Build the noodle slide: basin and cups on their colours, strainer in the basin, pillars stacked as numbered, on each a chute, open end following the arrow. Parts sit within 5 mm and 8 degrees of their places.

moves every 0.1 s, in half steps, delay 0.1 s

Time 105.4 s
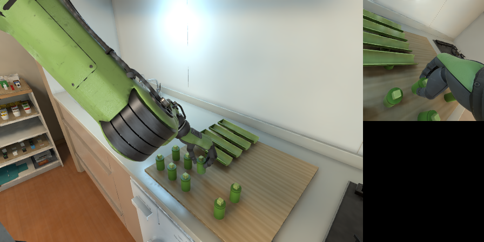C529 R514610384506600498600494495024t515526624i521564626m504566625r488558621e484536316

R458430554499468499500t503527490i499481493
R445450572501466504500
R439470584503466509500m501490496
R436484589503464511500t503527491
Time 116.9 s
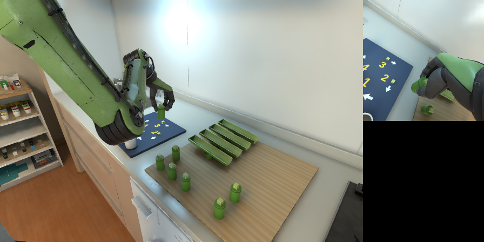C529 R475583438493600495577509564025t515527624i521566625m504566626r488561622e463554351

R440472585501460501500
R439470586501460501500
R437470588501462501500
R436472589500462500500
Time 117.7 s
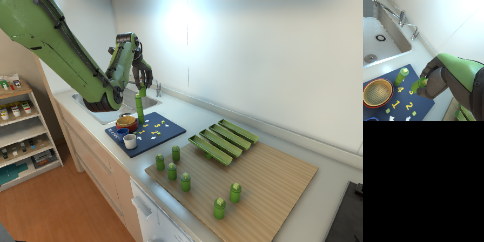C529 R450571474495600493533508594024t515527624i521566625m504566626r488561622e442550384

R452504563503472497500t502526491
R468524539500480497500
R486524517499490499500
R496510504
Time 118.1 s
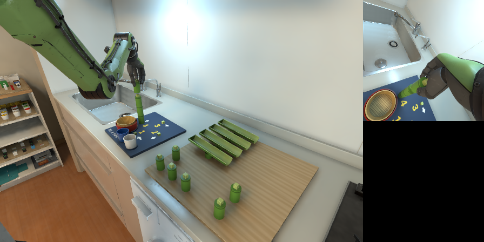C529 R441573485499600493515507599024t515527624i521566625m504566626r488561622e435544394

Rt501518495i499489497m500491497
hold
R499500499501500499500
R500502497504498499500
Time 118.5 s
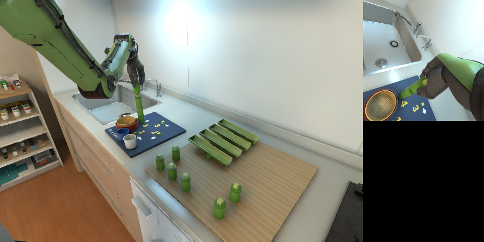C529 R441573485499600493515507599025t515527624i521566625m504566626r488561622e435544395

R500504494507496496500
R502506496
R500506497
R500508500
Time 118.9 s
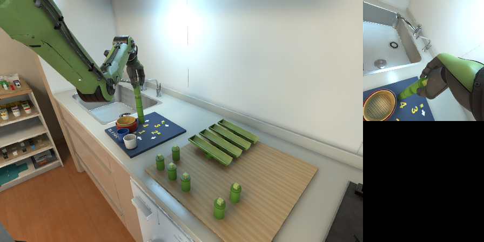C529 R441574485500600496513503599025t515527624i521566625m504566626r488561622e434546393

R500512500
R500512500501502501500
R500512500
R499516499t502520494i499488496m501491496
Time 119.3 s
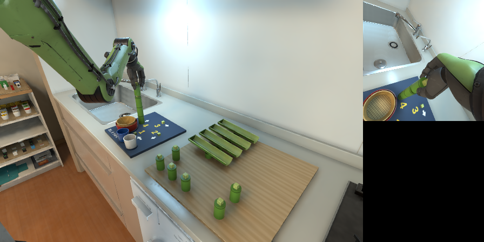C529 R441576485500600497514503599025t515527624i521566625m504566626r488561622e434546392

R499518499t502523493i499486496m501490496
R499520499t502526491i499485495m501489495
R500522500
R500522497
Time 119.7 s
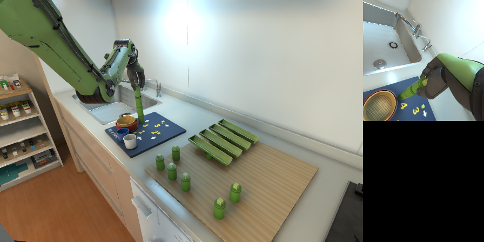C529 R441577485500600498514502599024t515527624i521566625m504566625r488561622e434546392

R500518497
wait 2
R500512500t501516496i500491498m500493498
R500510500t500503500i500498500m500499500
Rt500499500i500501500m500501500r500501500
R500504497t500498500i500503500m500503500r500503500
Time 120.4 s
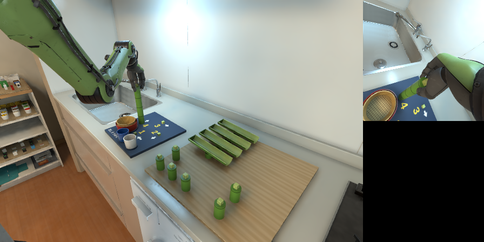C529 R441578485500600498514502599025t515526624i521566625m504566625r488561622e434547391

R500488497501502501500t500497500i500504500m500504500r500505500
R501462499504504502500t500494500i500506500m500506500r500509500
R504434493507508504500t500490500i500510500m500510500r500511500
R510418482507514504500t500492500i500508500r500512500
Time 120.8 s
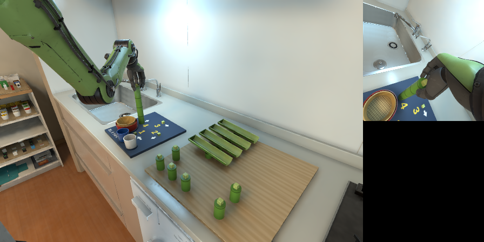C529 R441576485499600498515502599033t515522624i521570625m504570625r488566622e434547391

R529434453506518503500r500509500
R548458426501524501500
R559482405497528500500
R560494398497530500500r500501500
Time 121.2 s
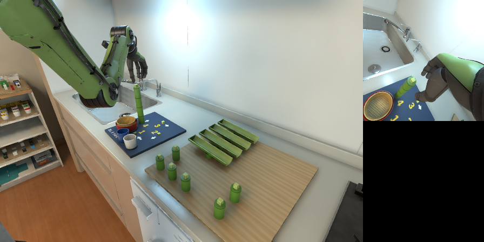C529 R446563476497600503528498596049t515515624i521578625m504579625r488578622e439549387

R559500397497532500500
R560500398499534499500
R560502398500534497500
R560502398502536496500
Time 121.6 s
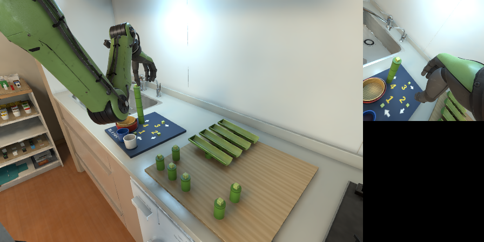C529 R458561456498600503549499587050t515514624i521578625m504579625r488579622e450554371

R560502398503536494500
R560500398504536493500
R559500397503536492500
R557500398503538492500
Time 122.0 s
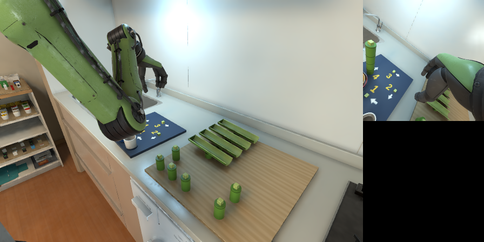C529 R471562435502600506569494572050t515514624i521578625m504579625r488579622e465553352

R557500401502538490500
R557500401503536489500
R557500401502536487500
R559502399500536486500
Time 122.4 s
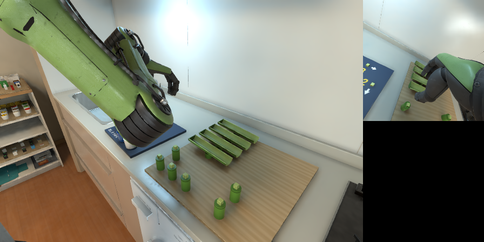C529 R483562414511599507585487552050t515514624i521578625m504579625r488579622e483541332

R559502402499534482500
R560502404496532479500
R559500405493526476500
R557502404491522473500
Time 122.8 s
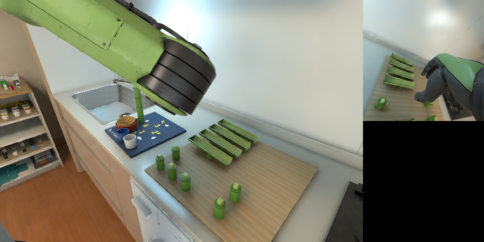C529 R495562393524597502592476531050t515514624i521578625m504579625r488579622e499517321

R559504405486516471500
R563510409485512470500
R570514419491516470500
R576520427499524473500
